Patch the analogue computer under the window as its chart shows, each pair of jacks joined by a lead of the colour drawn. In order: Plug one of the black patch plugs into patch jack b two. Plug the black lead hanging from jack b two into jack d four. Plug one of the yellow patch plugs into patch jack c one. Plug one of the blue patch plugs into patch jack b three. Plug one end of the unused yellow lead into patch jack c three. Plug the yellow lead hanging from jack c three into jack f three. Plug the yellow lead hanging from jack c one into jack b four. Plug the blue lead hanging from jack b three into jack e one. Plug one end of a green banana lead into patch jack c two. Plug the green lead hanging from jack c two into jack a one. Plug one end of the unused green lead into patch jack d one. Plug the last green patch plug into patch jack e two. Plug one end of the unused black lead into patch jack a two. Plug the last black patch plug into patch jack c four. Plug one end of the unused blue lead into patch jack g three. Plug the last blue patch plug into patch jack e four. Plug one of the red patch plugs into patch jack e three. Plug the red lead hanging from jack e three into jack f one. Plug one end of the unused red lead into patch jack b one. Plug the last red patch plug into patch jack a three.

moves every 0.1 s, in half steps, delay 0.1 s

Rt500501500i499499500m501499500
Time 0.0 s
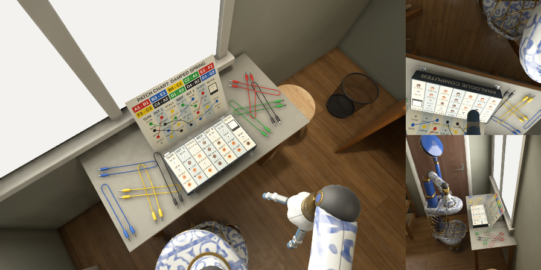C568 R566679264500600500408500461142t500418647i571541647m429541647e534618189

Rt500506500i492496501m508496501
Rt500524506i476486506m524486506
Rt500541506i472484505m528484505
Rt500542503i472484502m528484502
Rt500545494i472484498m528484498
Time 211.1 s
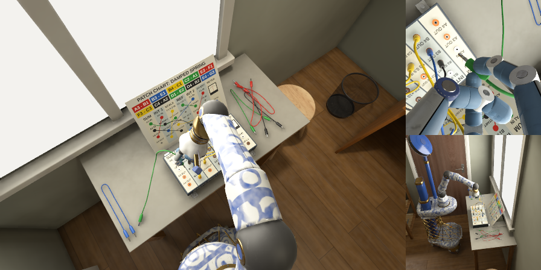C568 R491689310456588482416466542017t500528602i509504646m490506646e534607245

R597466559543478547500
R576524547541480543500
R548586529538484536500
R522620514529490526500
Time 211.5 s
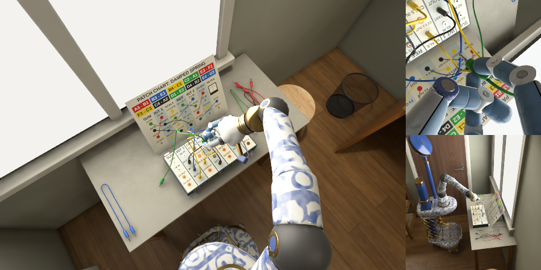C568 R508686320433574496427434517017t500528602i509504646m490506646e545610247

R499626503517494514500
R474616501507498506500
R461600500503500501500
R459570501
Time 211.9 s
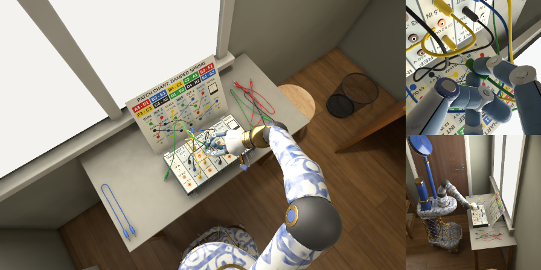C568 R508712323423564503436423503016t500528602i509504646m490506646e555621257

R467542500
R479522498
hold
R500502500
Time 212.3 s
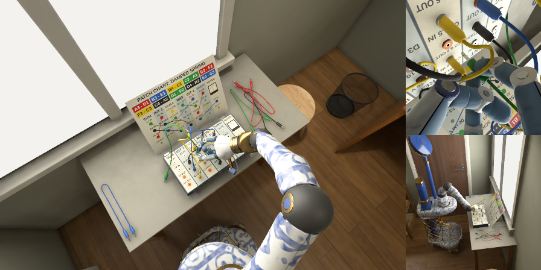C568 R501722323423564503436423503017t500528602i508506646m490506647e556625263

hold
hold
hold
hold
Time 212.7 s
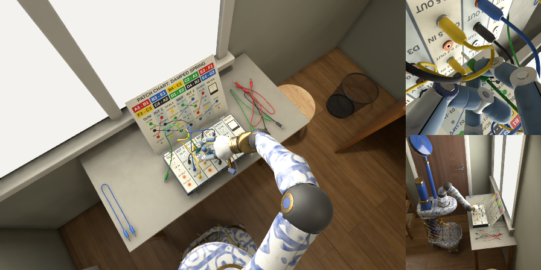C568 R501723323423564503436423503017t500528602i508506646m490506647e555626263

hold
hold
hold
hold
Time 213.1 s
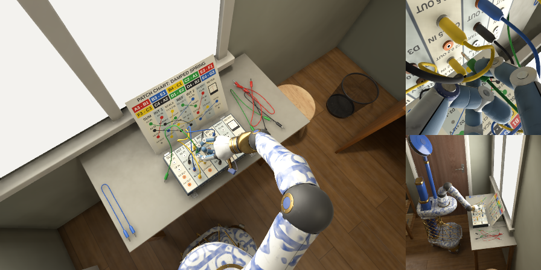C568 R501723323423564503436423503017t500528602i508506646m490506647e555625263

R506504499
R511508500
R513510501
R513510501
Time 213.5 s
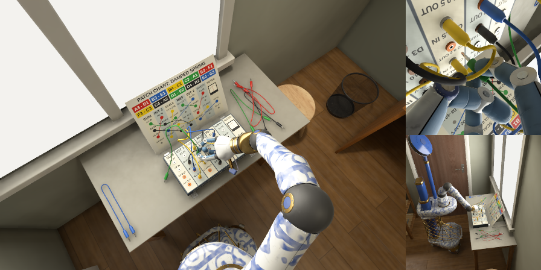C568 R502723323423564503436423503017t500528602i508506646m490506647e556626263

R508508499
R504504498
hold
hold
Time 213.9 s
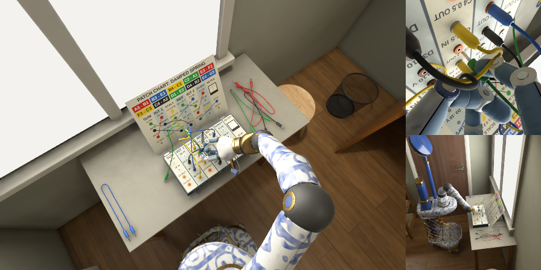C568 R504725323423564503436423503017t500528602i508506646m490506647e557627264

hold
R502502499
R504504498
R502506499
R502508499
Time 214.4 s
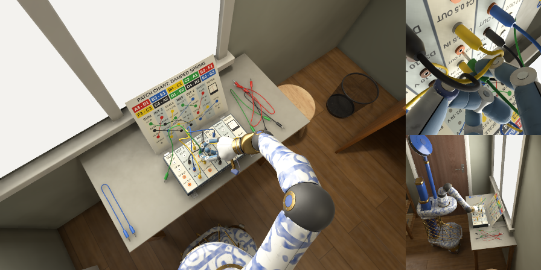C568 R504725323423564503436423503018t500528602i508506646m490506647e557627264

R502508499
R499506498
R497506497
R497506497
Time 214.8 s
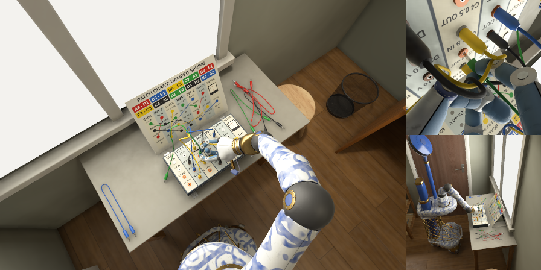C568 R504727323423564503436423503017t500528602i508506646m490506647e557628264

R497508497
R499512498
R499512498
R499512498
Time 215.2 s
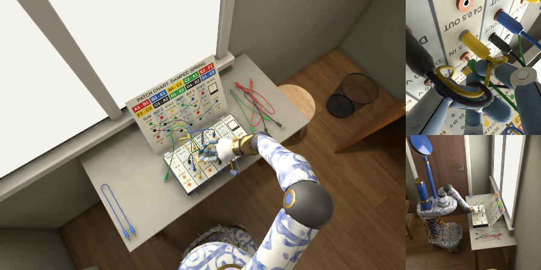C568 R504729323423564503436423503018t500528602i508507646m490507647e558629265

R497512499
R500498500
hold
hold
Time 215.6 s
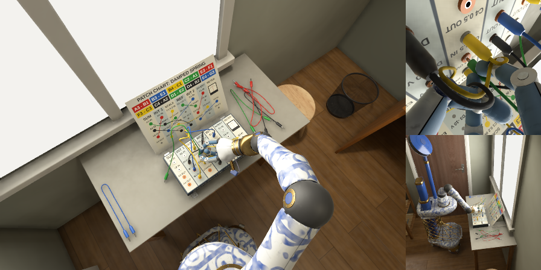C568 R504729323423564503436423503018t500528602i507507646m489507647e558629265

hold
hold
hold
R497502499i498501497m502501498
Ri511507499m493504500
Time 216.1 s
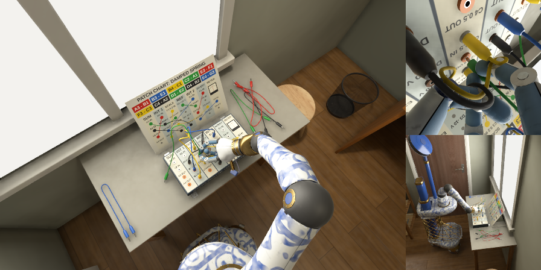C568 R504729323423564503436423503018t500528602i508507646m489507647e558629265

Ri512506498m491505499
R499500498i513505498m492505499
Ri510502502m498501500
Ri504498504m503498501
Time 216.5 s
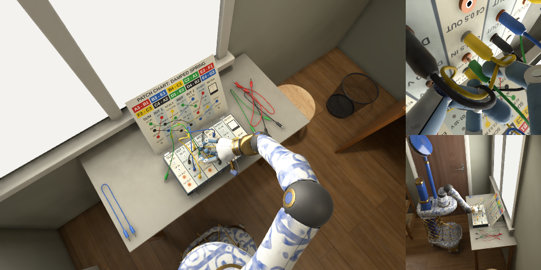C568 R504729323423564503436423503030t500528602i513513642m481512646e558629265

Ri502496504
Ri501496503m503497500
hold
hold
